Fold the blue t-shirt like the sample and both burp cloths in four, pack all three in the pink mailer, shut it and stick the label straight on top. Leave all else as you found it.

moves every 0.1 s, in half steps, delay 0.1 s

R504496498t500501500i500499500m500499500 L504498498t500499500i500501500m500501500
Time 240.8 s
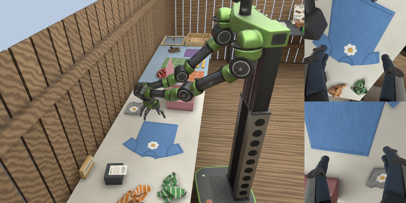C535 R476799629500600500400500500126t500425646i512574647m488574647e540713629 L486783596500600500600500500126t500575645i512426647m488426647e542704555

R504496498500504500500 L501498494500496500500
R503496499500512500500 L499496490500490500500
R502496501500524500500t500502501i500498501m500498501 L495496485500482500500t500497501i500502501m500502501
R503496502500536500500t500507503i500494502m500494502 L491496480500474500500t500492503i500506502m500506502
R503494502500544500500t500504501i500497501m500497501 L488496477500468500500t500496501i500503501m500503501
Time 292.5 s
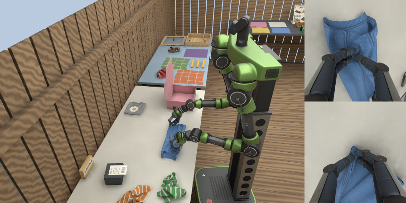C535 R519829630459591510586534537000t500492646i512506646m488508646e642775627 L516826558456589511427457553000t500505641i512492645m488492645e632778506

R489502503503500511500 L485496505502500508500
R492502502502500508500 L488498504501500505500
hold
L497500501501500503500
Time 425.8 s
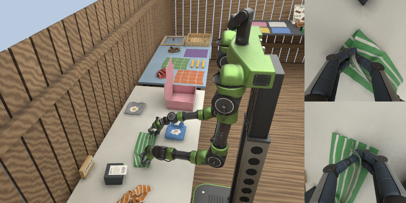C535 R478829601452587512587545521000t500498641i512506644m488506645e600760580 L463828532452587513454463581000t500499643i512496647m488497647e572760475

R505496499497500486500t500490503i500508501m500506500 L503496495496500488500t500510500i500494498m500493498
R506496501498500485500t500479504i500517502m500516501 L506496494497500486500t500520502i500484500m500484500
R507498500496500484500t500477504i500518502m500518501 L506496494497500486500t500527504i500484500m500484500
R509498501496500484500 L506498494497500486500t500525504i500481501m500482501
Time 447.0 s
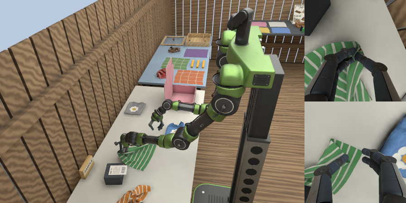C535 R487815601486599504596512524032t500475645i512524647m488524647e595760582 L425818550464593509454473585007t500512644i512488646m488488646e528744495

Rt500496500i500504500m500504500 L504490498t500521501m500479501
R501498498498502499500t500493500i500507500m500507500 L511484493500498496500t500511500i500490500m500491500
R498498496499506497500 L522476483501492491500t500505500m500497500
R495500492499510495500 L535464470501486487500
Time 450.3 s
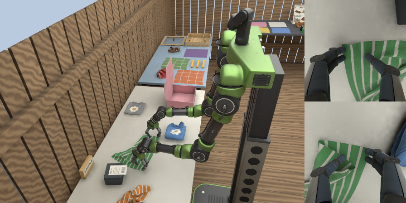C535 R482830596500600500600500505046t500468646i512531647m488530647e583758583 L458830524500600500416500554046t500532645i512469647m488469647e551756483

hold
L503506499
hold
hold
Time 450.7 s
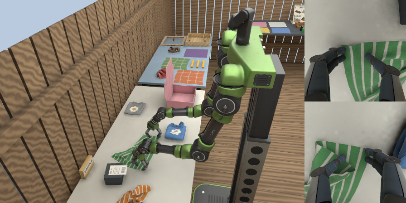C535 R482831596500600500600500505046t500468646i512531647m488531646e583758583 L458831524500600500416500554046t500532645i512469646m488469646e551756483

R504506500t500503500i500498500m500498500 L504506498t500497500i500502500m500502500
R507506500t500509498i500492499m500493499 L507506497t500490498i500508499m500508499
Rt500518495i500486497m500486497 L508506495t500481495i500515497m500515497
R508506498t500525491i500479495m500479495 L508506495t500475491i500521495m500520495
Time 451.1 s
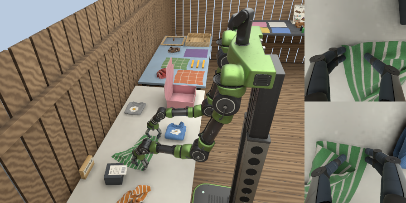C535 R482831596500600500600500505037t500473645i512528646m488528646e583758583 L458831524500600500416500554036t500526644i512473646m488473646e551756483

R507504500t500521492i500482495m500482495 L508504495t500480492i500518495m500517495
R509500501t500510497i500489498m500489498 Lt500490497i500511498m500511498
R509498501t500484508i500511505m500511505 L508498495t500501503i500503501m500503501
R510498499i500512505m500511505 L509496496t500504504i500499502m500500502
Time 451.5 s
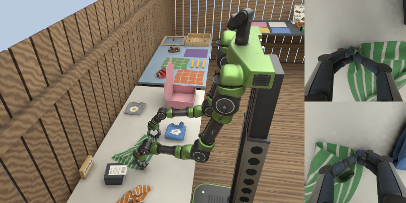C535 R483832596500600500600500505000t500494638i512510642m488509642e585758583 L459832523500600500416500554000t500506638i512490642m488490642e553757482

R510498499i500511504m500510504 L510498495t500506504i500497502m500497502
R510502499t500497502i500504502m500504502 Lt500508504i500494503m500494503
R510504499t500504499i500498500m500498500 L505500496t500509504i500492503m500492503
Rt500510497i500492498m500493498 L505502496t500506503i500495503m500495503
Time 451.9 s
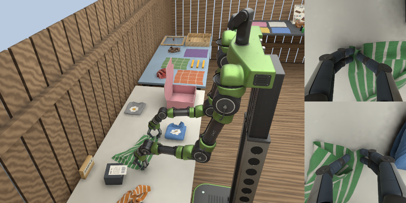C535 R484831596499600500600501505022t500480645i512519646m488518646e586758583 L460832523500600501416499554009t500513643i512488644m488487644e554757482

R510506499t500517493i500486496m500487496 L508502495t500500501i500499501m500499501
R509504501t500520490i500483494m500484494 L510504495t500495498i500504499m500504499
R509502501t500517492i500486495m500486495 Lt500487495i500509497m500509497
R507498500t500511495i500490496m500490496 L509504494t500481491i500514495m500514495
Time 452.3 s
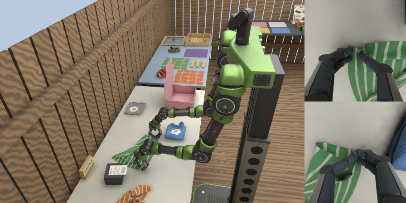C535 R485832596500600500600500505000t500495639i512508643m488507643e586759583 L461831522500600500416499554011t500515644i512487645m488487645e554757481

R507498500 L508502495t500483492i500514495m500513495
R507498500t500511495i500489496m500490496 L508500495t500485492i500512495m500512495
R509498501t500512495m500489496 L508500495i500512495m500512495
R510498499t500512494 L508500495t500484492
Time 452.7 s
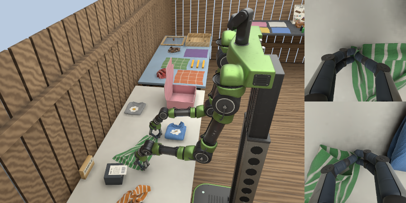C535 R486832596500600500600500505000t500495640i512507643m488507643e588759582 L462832522500600500416500554000t500507641i512493643m488492643e556758481

R510500499t500513494i500488495m500488495 L508500495i500512495m500512495
hold
R505500499i500487494
Rt500514493m500487494 L503500499m500513495
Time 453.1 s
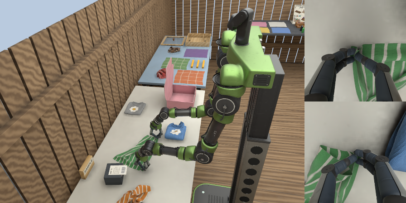C535 R487832596500600500600500505000t500496641i512507644m488506644e589759582 L463832521500600500416500554000t500507642i512493644m488492644e556758480

hold
L503500499i500513495
hold
Lt500483491i500513494
R502496501 L501496498m500513494
R502486501 L500488500
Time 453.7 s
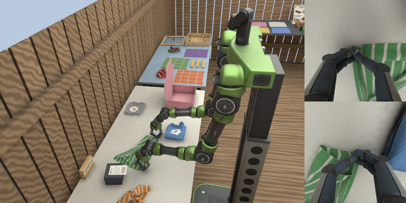C535 R488832596500600500600500505000t500496641i512507644m488506644e589759582 L463832521500600500416500554000t500507642i512494644m488493644e557758480

R500474500i500486494 L500474500
R498460499 L501458503
R498450499501500503500t500514492 L501450503501502503500
R498446499501498505500m500486494 L501446503501502505500
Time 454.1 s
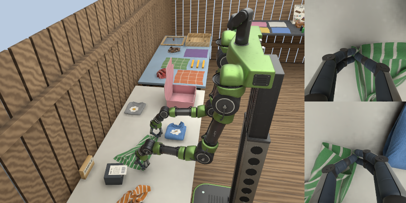C535 R487828596500600500600500505000t500496641i512506644m488506644e590759582 L463828521500600500416500554000t500507642i512494644m488493644e558758480

R495446501502496508500t500515492 L501446503502502508500
R492446502502496508500 L500446504502502508500
R490446505504496509500 L497446505503504511500
R487446506504496509500i500486493 L496446507503504511500
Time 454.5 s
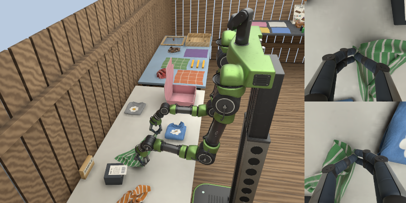C535 R486820596496600501600504506000t500496641i512506644m488506644e591759582 L463820522496600501416496555000t500507642i512494644m488493644e560759479

R487452506502496508500 L497452505502504508500
R488458504500496507500 L498460503501502505500
R491470504501496505500 L499472502501502505500
hold
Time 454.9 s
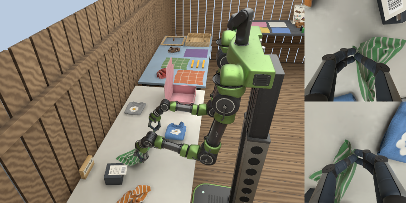C535 R484811597491600502599509509000t500496641i512506644m488506644e591759582 L461811523491600503418491556000t500507642i512494644m488493644e561759478

L502492501
hold
hold
hold
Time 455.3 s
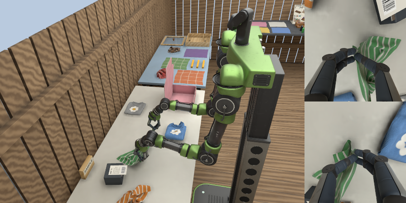C535 R483810598490599503599510510000t500496641i512506644m488506644e591759582 L461810523489599503418490557000t500507642i512494644m488493644e562759478

hold
hold
hold
hold
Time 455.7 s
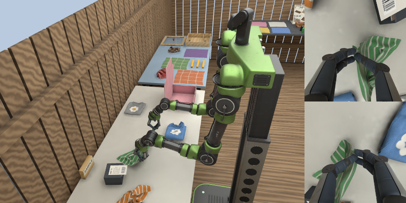C535 R483810598490599503599510510000t500496641i512506644m488506644e591759582 L461810523489599503418490557000t500507642i512494644m488493644e562759478

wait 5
R497486501501500503500 L499486502
R492472505 L495472504501500503500
R486450508503500507500 L491450506503500507500
R482436510502500508500 L490436508503500511500
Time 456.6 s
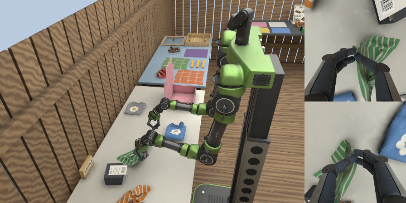C535 R482807598489599503599511510000t500496641i512506644m488506644e591759582 L461807523489599503418489557000t500507642i512494644m488493644e561759479

R484426511503500511500 L490426508503500511500
R487422511503500511500 L493422508503500511500
R490422508503500511500 L496422507503500511500
R491422506504500512500 L499422506503500511500
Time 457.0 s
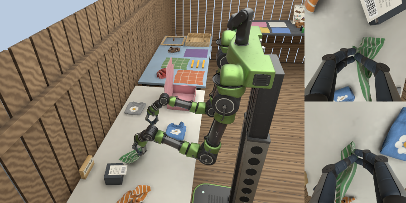C535 R479796600483598504598517510000t500496641i512506644m488506644e589759582 L459796525483598505419483556000t500507642i512494644m488493644e561759479

R496424507504500512500 L500424504504500512500
R499424506504500512500 L502424504504500512500
R502424504503500511500 L504424500504500512500
R505424503502500513500 L506424501503500511500
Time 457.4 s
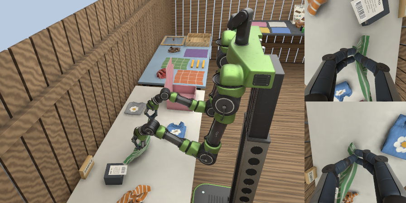C535 R478783601476597506597523511000t500496641i512506644m488506645e589759583 L458783526476597507421476556000t500507642i512494644m488493644e562759479

R509424501503500514500 L510424499502500513500
R513424501503500514500 L514424499503500514500
R522424499503500514500 L523426497503500514500
R528426496504500512500 L528426496503500514500
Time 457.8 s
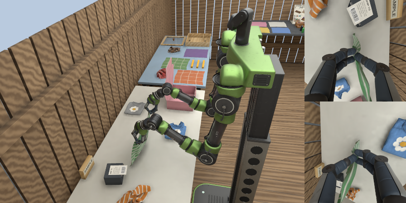C535 R478772601470595508595529511000t500496641i512506644m488506645e590759583 L459772526470595508422471556000t500507642i512494644m488493644e562759479

R534426495504500512500 L533426492503500514500
R537428492504500512500 L536428491504500512500
R535438493503500511500 L534438490503500511500
R529452494502500508500 L527452493502500508500
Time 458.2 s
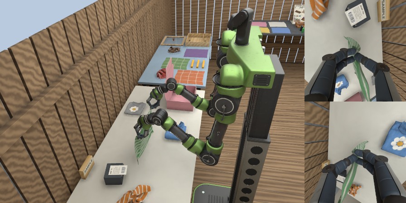C535 R484758601462592510592537512000t500496641i512506644m488506645e593760582 L465759525462592510425463555000t500506642i512494644m488493644e566759477

R519472495501500505500 L518470494501500505500
hold
hold
hold
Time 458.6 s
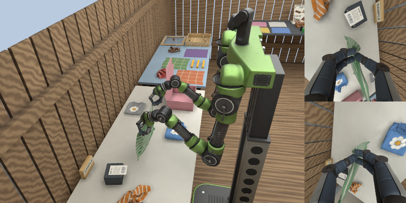C535 R487754600459591511591540512000t500496641i512506644m488506645e595760581 L467754524459591511426460555000t500506642i512494644m488493644e567760477

hold
R503498499
hold
hold
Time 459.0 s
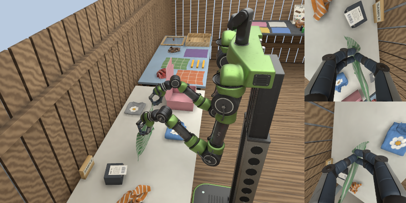C535 R487754600459591511591540512000t500496641i512506644m488506645e595760581 L467754524459591511426460555000t500506642i512494644m488493644e567760477

hold
hold
hold
hold
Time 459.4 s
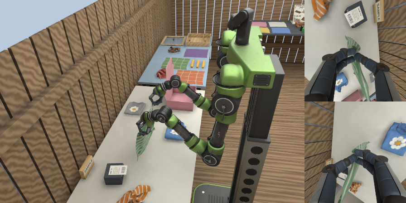C535 R487754600459591511591540512000t500496641i512506644m488506645e595760582 L467754524459591511426460555000t500506642i512494644m488493644e567760477

hold
hold
hold
hold
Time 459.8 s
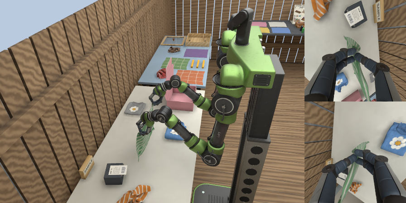C535 R487754600459591511591540512000t500496641i512506644m488506645e595760582 L467754524459591511426460555000t500506642i512494644m488493644e567760477

hold
hold
hold
hold
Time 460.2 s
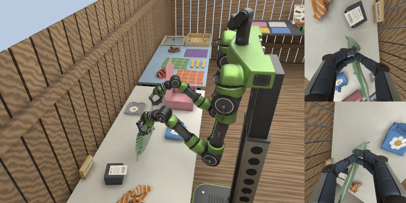C535 R487754600459591511591540512000t500496641i512506644m488506645e595760582 L467754524459591511426460555000t500506642i512494644m488493644e567760477

hold
hold
hold
R511508502 L512508500
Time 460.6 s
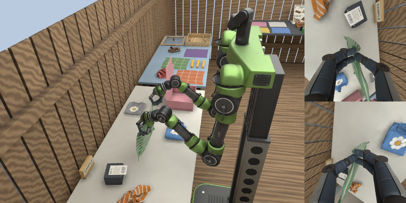C535 R487754600459591511591540512000t500496641i512506644m488506645e595760582 L467754524459591511426460555000t500506642i512494644m488493644e567760477

R520518503 L521518504
R532532505 L532532505
R537542504 L536540506
R534548506 L535548505
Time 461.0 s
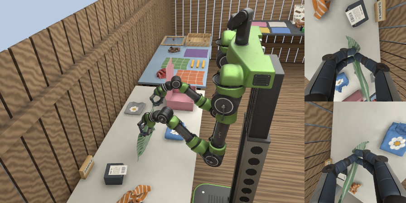C535 R490757601459591511591540512000t500496641i512506644m488506645e601760580 L470757525459591511426460555000t500506642i512494644m488493644e572760475

R525550506 L525552506
R511552505 L510552506
R498552503 L495552504
R482550506 L482550506
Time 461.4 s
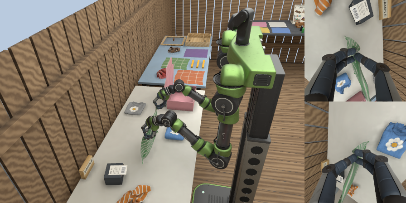C535 R493766602459591511591540512000t500496641i512506644m488506645e607760579 L474766526459591511426460555000t500506642i512494644m488493644e577760472

R471550508499500497500 L470550507501500498500
R462548509 L462548509
R456546511 L456546511499500497500
R453544511 L455544512
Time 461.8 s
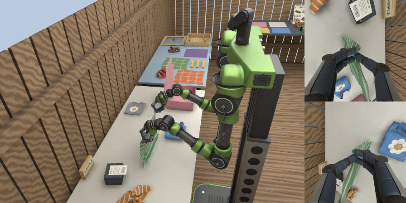C535 R489773603460591510591539512000t500496641i512506644m488506645e605760579 L469773527460591511426461554000t500506642i512494644m488493644e576760473

R455544512 L457544513
R458542512499500497500 L458542512498500499500
R460542511 L459542510
R459540510 L459540510499500497500
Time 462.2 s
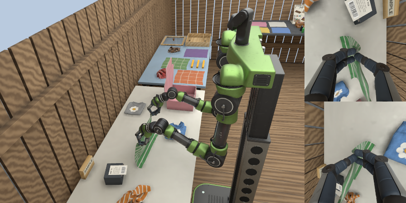C535 R480782605461592510592538512000t500496641i512506644m488506645e598760581 L461782529461592510425462555000t500506642i512494644m488493644e569760476

R458540512499500497500 L458540512
R456538511 L456538511499500497500
R455538512499500497500 L456538511499500497500
R455538512 L455536512
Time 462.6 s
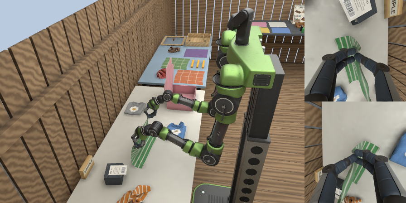C535 R473789607463592510593536512000t500496641i512506644m488506645e591759583 L453789531463592510425464555000t500506642i512494644m488493644e563759479

R455536512499500497500 L455536512499500497500
R455536512 L455536512
R453534511 L452534513499500497500
R452534513499500497500 L452534513
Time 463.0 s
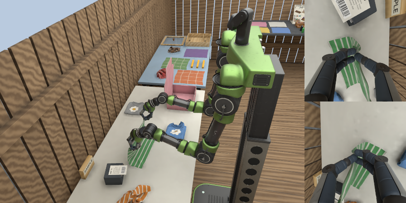C535 R465795609464593509593534512000t500496641i512506644m488506645e584758585 L446795533464593509424465555000t500506642i512494644m488493644e556758482

R451532512 L451532512499500497500
R450532514499500497500 L450532514
R451530512 L451530512499500497500
R458524512 L458524512
